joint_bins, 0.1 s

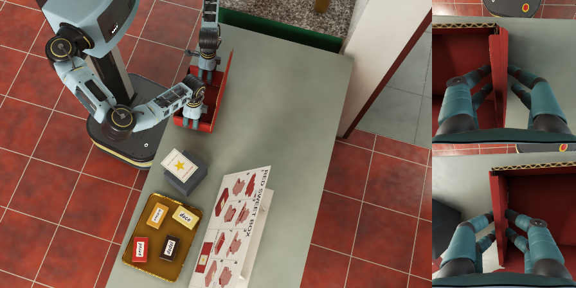R joints 79 28 -107 97 72 -79 -27, 442 -120 49, 4 -18 -98, -19 96 -19, 3, tips 19 -13 130, 19 6 130, -19 7 130, -19 -12 131. L joints 48 40 -77 109 56 -78 -12, 392 96 27, 3 -13 -99, -20 97 -13, 23, tips 18 12 131, 19 -27 132, -19 -27 132, -19 21 131. Torso joints 757. Base. Camera 834 -701 1685, -16 31 -94, 89 45 0

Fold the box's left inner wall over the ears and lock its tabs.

128 128 128 128 128 128 128 1 128 128 128 128 128 128 128 128 128 128 128 128 126 132 130 130 129 134 126 0 128 121 124 128 140 122 128 140 122 128 117 122 128 128 128 128
